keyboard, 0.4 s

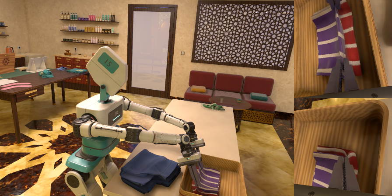R 325 806 999, 35 87 -36, -84 46 29, 4. L 382 805 1161, 29 84 -47, -84 45 29, 6. Base. Camera 857, 1 30 95, 100 -5 0

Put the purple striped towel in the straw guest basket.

R> d1 z22 L> z20
